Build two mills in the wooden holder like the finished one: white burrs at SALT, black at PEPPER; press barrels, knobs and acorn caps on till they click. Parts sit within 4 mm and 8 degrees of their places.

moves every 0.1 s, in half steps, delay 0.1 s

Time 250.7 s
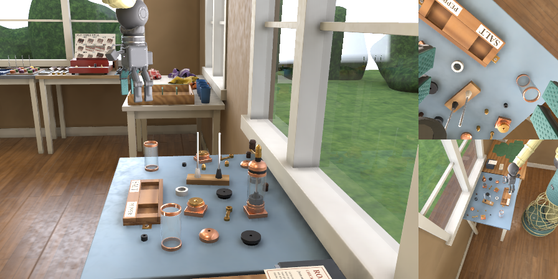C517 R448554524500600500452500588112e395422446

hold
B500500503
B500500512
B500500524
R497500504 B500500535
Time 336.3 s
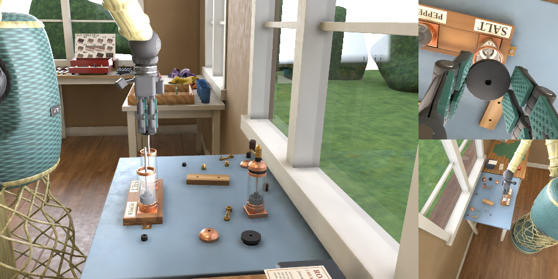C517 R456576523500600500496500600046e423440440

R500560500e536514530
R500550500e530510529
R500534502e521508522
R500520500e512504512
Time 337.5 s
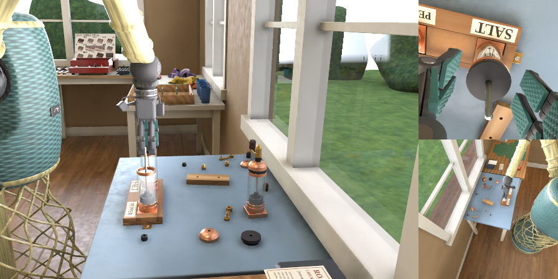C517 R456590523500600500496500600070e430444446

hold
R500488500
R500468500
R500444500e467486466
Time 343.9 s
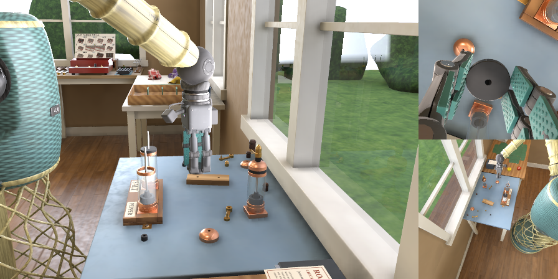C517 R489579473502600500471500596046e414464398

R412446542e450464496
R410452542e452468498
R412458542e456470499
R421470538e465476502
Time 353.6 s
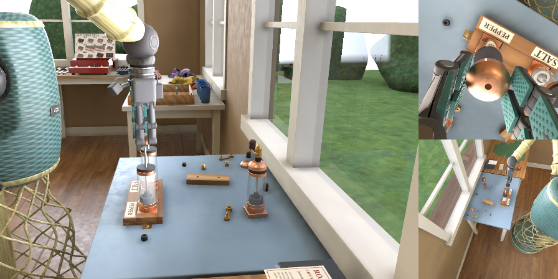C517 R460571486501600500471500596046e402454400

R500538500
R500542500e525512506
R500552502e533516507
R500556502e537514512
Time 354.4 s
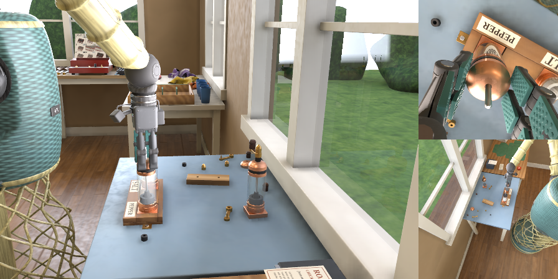C517 R460587486500600500470500596046e412457403

hold
hold
R500504500500500500523
hold
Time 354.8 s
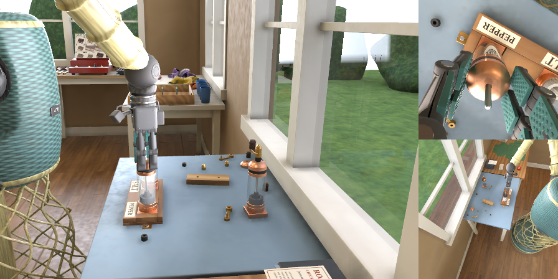C517 R460587486500600500471500596046e412457403

hold
hold
R500486502
R500468502
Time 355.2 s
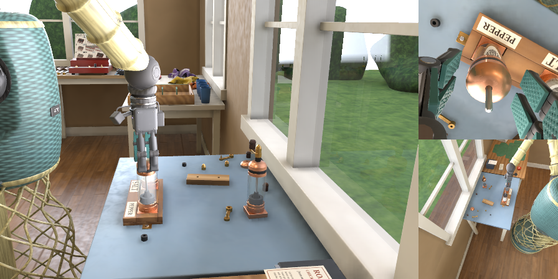C517 R460588486500600500470500596070e412457403

R500454502e471490489
R502450502e472492487
R513458510
R526476525
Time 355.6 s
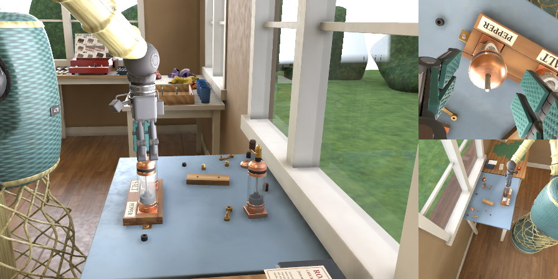C517 R460578486501600500471500596070e407455402

R546494542
R566508557e569498560
R578518568e584506571
R581526572e587512575
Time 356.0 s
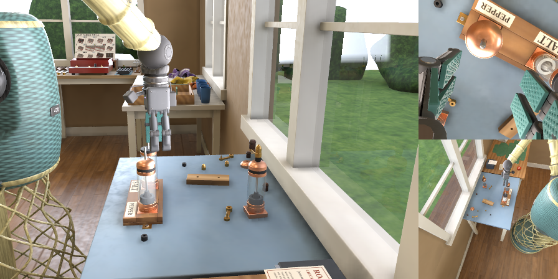C517 R471577496500600500470500596070e420454414

R579530574e585518577
R579532574e581522576
R579532576e576526577
R576532577e572532577
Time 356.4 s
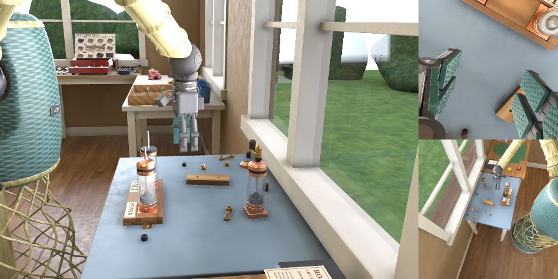C517 R488584512500600500471500596070e438459431

R574532581e568534578
R570534580e562536579
R570534582e560540579
R567534584e556544580
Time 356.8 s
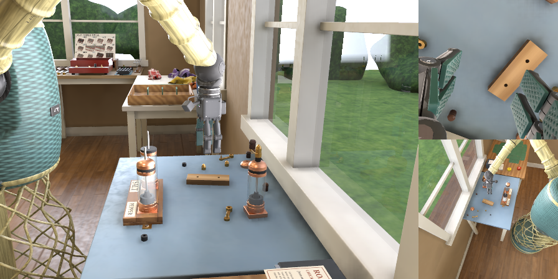C517 R504591529499600500471500596070e452467448

R565532588e551544581
R562532589e547548583
R560532591e543548584
R558534593e541552586
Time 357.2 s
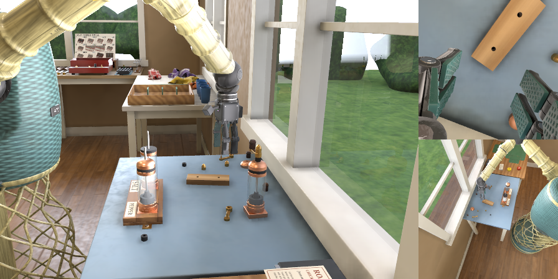C517 R518598548499600500471500596070e463477466

R558534591e537556585
R556536590e533560584
R550538587e529562584
R548540581e524562579
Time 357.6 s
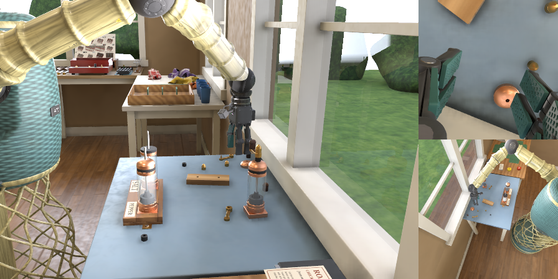C517 R530605568499600500471500596070e470490485

R538538563e516554563
R524534540e511540542
R511524518e506522523
R505510505e501508504
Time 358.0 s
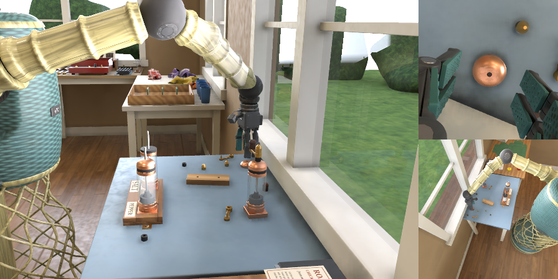C517 R536613580499600500471500596070e473500495

hold
hold
hold
hold
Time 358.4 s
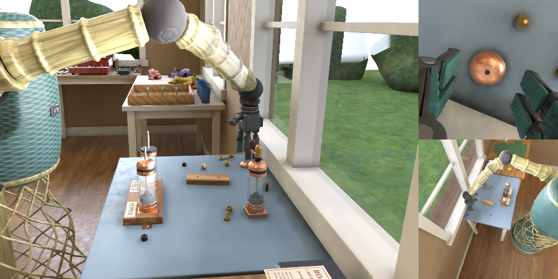C517 R537614580500600500471500596070e473500495

hold
R500500498
hold
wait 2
R498514500
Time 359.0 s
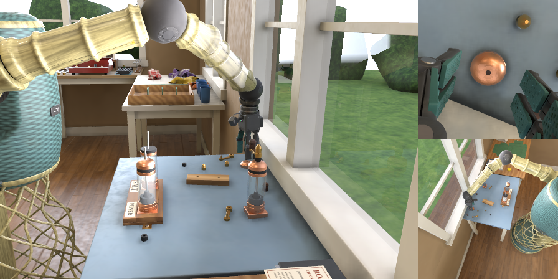C517 R537614580500600500471500596070e473500495

R498526500
R500536500500502500500
R502534500
R500526502500500498500
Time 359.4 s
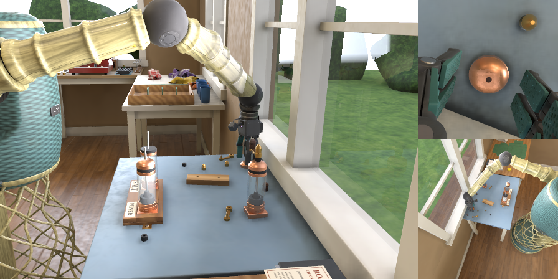C517 R537620579500600500472500596070e474504496

R498518502
hold
hold
R500500500500500500460
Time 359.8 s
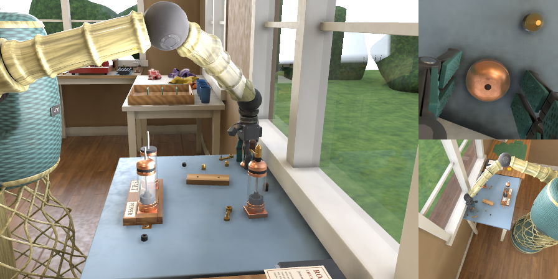C517 R537623580501600500471500596070e474504497

R500500500500500500460
R500500500500500500460
R500500500500500500460
R500500500500500500490
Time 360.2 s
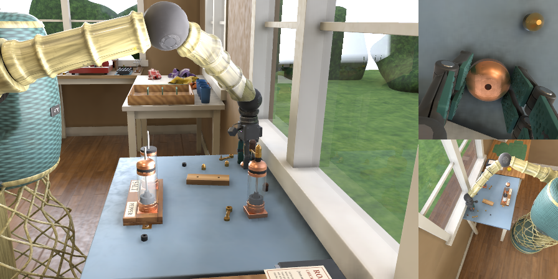C517 R537623580501600500471500596046e474505497

R500500500500500500490
R500500500500500500490
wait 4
R494482497e499490492
R487464492e495472483
R471444479e487448467
R455432468e481432456
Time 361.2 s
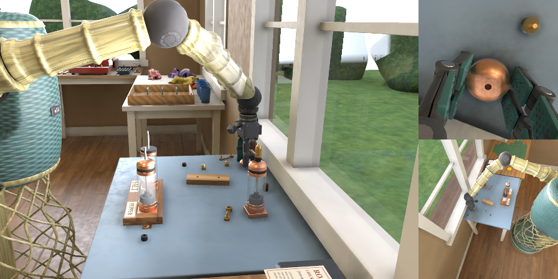C517 R535618578501600500471500596046e473498493

R442428460e474422447
R434430455e469420444
R431434452e465422444
R427436450e463426441
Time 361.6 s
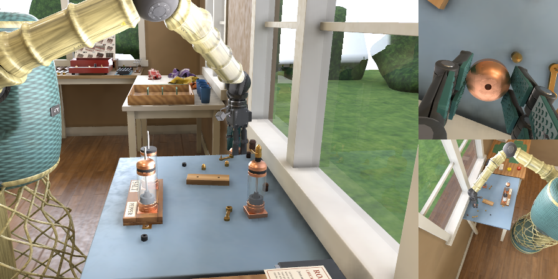C517 R522604569502600501471500596046e466481481

R425438449e459430441
R425440449e457434440
R425442449e453438440
R424444447e451442441
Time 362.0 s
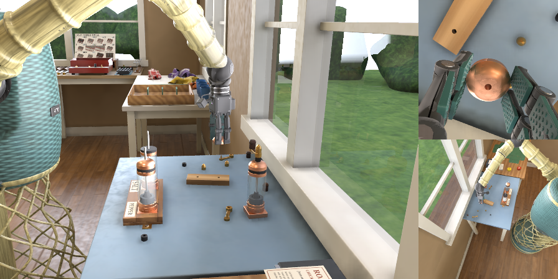C517 R506591559502600501471500596046e456466468

R422448445e449446439
R420450444e447448439
R420454444e445452440
R418458444e441456440
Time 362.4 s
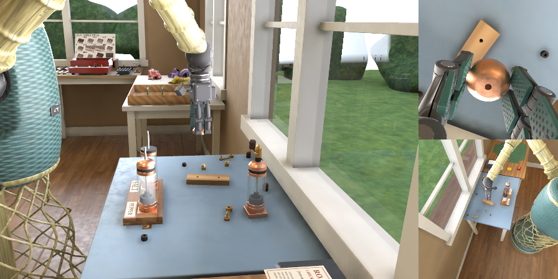C517 R490580547502600501471500596046e444454455

R418460444e439460437
R416462444e437464437
R416466444e437468437
R416472444e437474437
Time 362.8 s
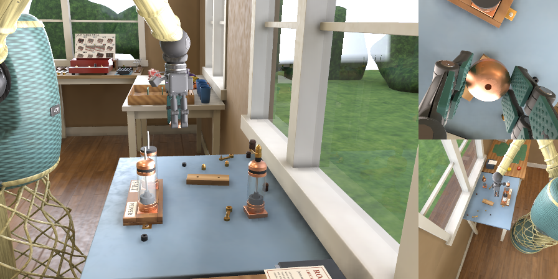C517 R472572535502600501471500596046e430446441

R425480449e444482444
R438492457e457488456
R460504471e476494476
R478512486e493500491
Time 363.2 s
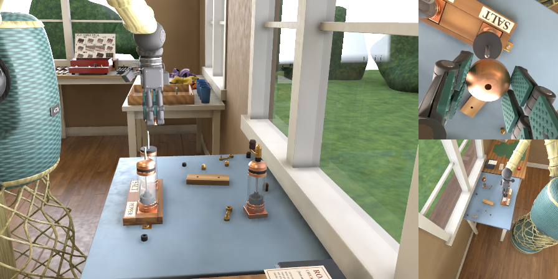C517 R457569524501600501471500596046e421442432

hold
R498502500
hold
hold
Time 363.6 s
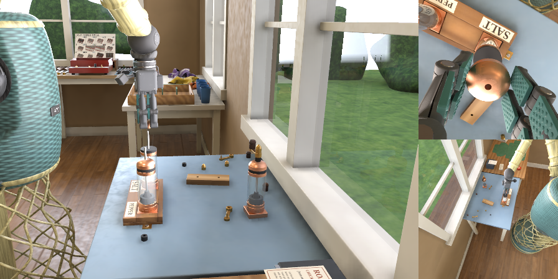C517 R455570523501600500471500596046e421443432

R500500500
hold
R500500502
hold
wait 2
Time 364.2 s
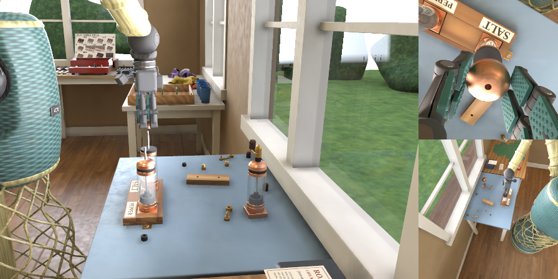C517 R455570523501600500471500596046e421443432

R500514500
R500528500
R500538500
R500542500e525512520
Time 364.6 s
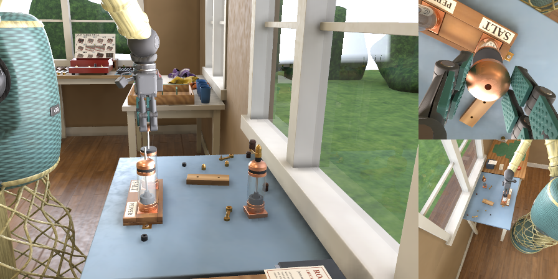C517 R456574523501600500471500596046e424443434

R500552502e533516524
R500556500e534516528
R500544500e527512523
R500526502e516506515
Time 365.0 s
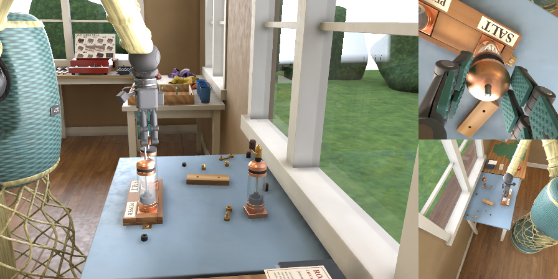C517 R456586523500600500471500596046e430446439

R498510500e505502509
R498504500e502502502
hold
hold
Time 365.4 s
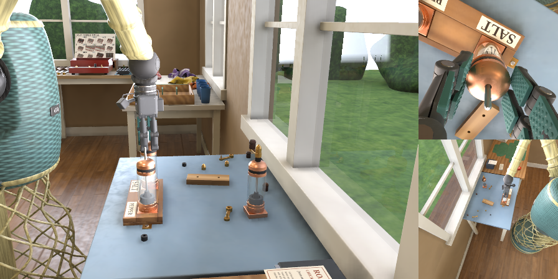C517 R456587523501600500471500596046e431447440

R500504500500500500524
hold
hold
hold
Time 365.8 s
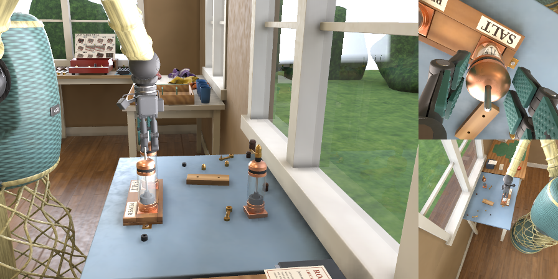C517 R456588523501600500471500596070e431447440

hold
hold
R500490500
R500474500
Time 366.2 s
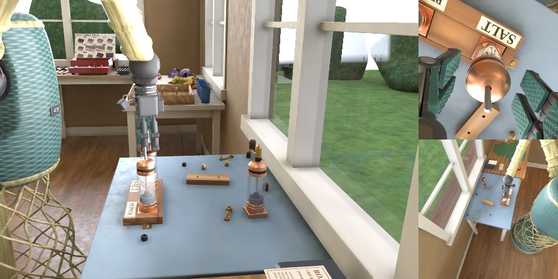C517 R456587523501600500471500596070e431446440

R500458500
R500450502e474490475
R507456505e483496481
R518474511e497500495
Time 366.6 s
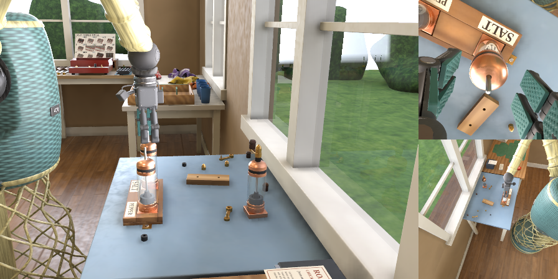C517 R456579523501600500471500596070e426444435

R533494522e518508515
R551512533e537518532
R564526541e553526547
R571540548e563532559
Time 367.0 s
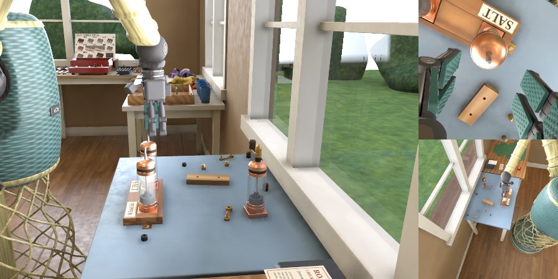C517 R464578529501600500471500596070e433448441

R570548556500500500490e566538568
R563552563e565542572
R551552571500500500474e560540577
R538554579e555538584
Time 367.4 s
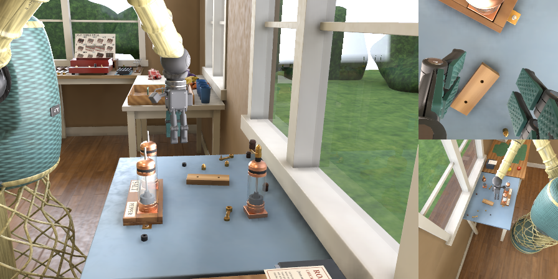C517 R479588541500600500471500596057e447456457

R523554585500500498486e546536589
R508552588e538532591
R497552591e531530594
R489552591e527530596
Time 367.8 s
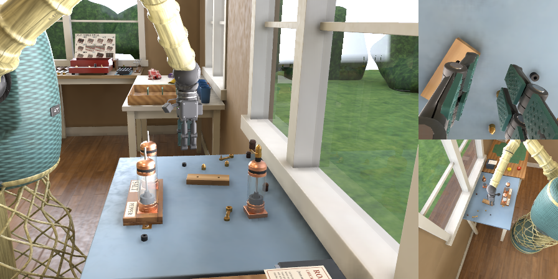C517 R483600559500600499471501596034e456464476

R484550585e522530589
R482550574e517530580
R485546556e514528563
R491538533e510522540
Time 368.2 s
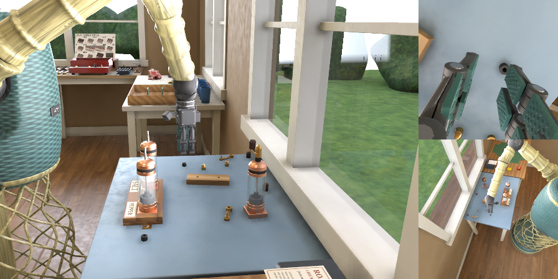C517 R480611576500600499471501596034e460471494

R496524513
R497510504
hold
hold
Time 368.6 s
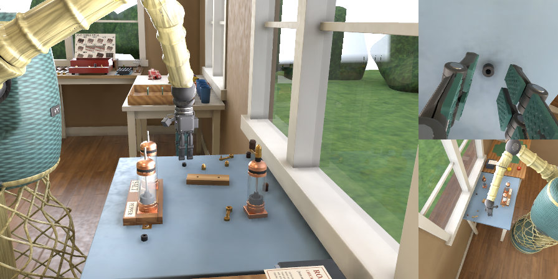C517 R479615579500600500471500596034e461473496

hold
R500510500
R500522500
R500530500
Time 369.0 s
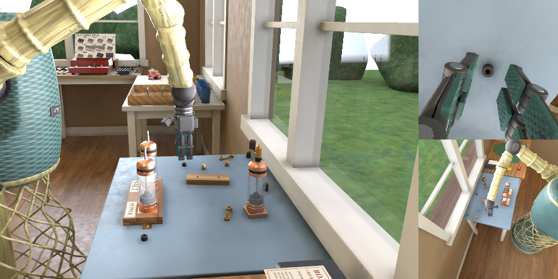C517 R479617579500600500471500596034e461474497

R500530500
R500524500
R500516500
R500508500
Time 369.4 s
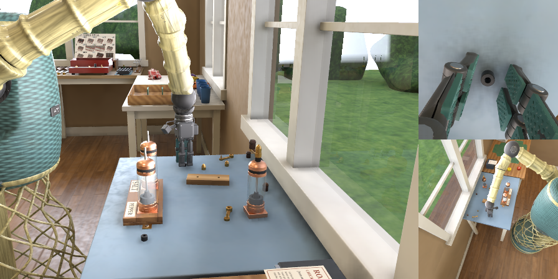C517 R479622579500600500471500596034e462477500

hold
hold
R498498500502500500466
Re503502492
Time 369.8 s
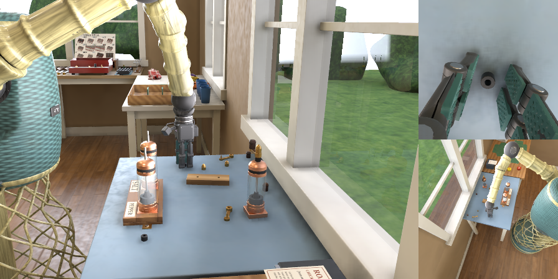C517 R479623579500600500471500596034e462477500

R500500500
hold
hold
hold
hold
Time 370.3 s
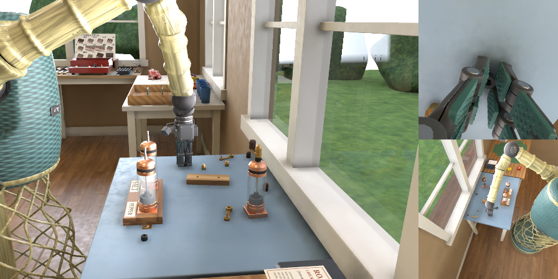C517 R479623579500600501471499596011e463477499

hold
R499482496
R496462489e487476478
R488442474e481458458
R481430456e473448443
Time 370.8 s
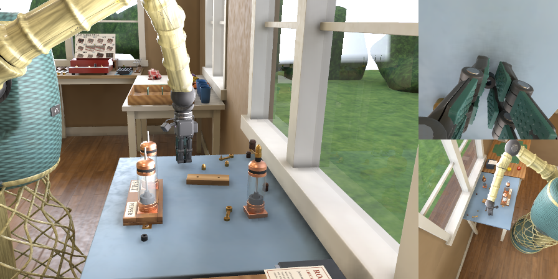C517 R478616576500600501471499596011e460472495

R477424442e467440428
R473424433e462444421
R469424428e457444416
R469426428e455448414
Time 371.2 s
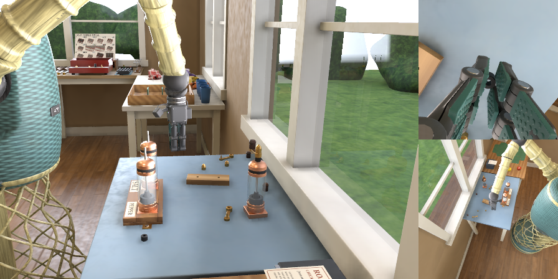C517 R472600563501600501471499596011e452459478

R469428428e452452411
R469428428e448458410
R469428428e444462408
R469428428e440466407
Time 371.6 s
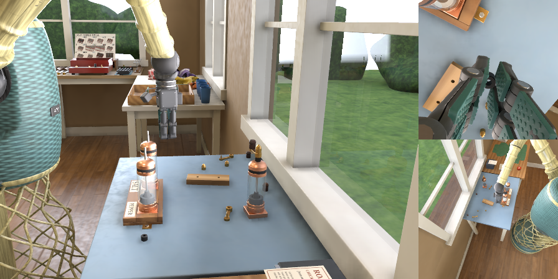C517 R466584547501600501471499596011e440449459

R470428426e436470406
R471430428e432476406
R473440433e437484415
R474454437e443490426
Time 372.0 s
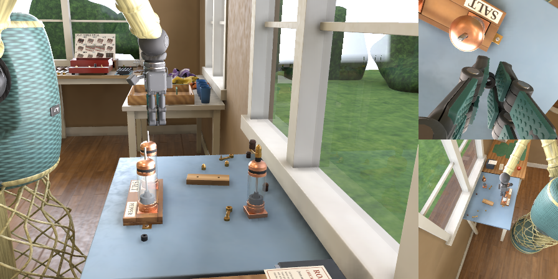C517 R459569532501600501471499596011e426443439

R480476450e462496447
R485500465e481502468
R493516481e498504489
R495524491498500500500e506506501
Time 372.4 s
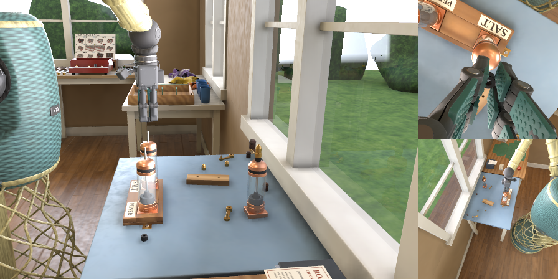C517 R456568524500600501471499596011e420443430

R498516498e508504503
R500506500e504502503
Re500498500
hold
R500502500
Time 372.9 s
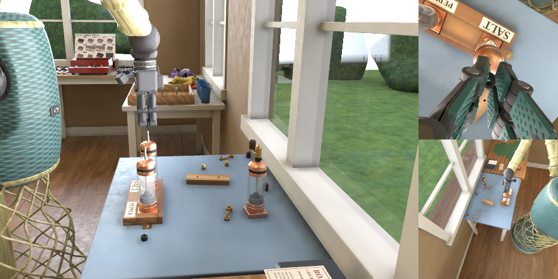C517 R456570523501600500471500596011e421444431

R500512502
R500522502
R500528500
R500530500
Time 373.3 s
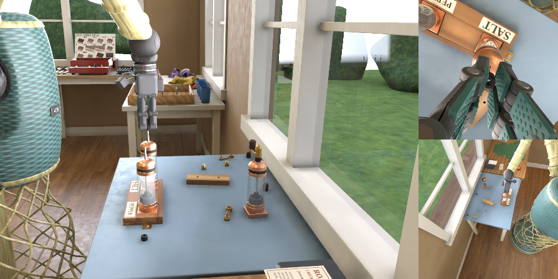C517 R456574523501600500471500596011e424444433

R498534500
R500536500e522512512
R500530502
R500520500
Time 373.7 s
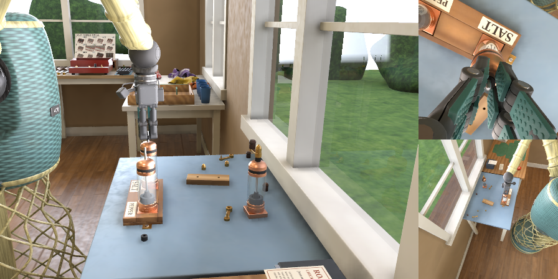C517 R456581523500600500471500596011e428446436

hold
hold
R500504502500500500523
hold
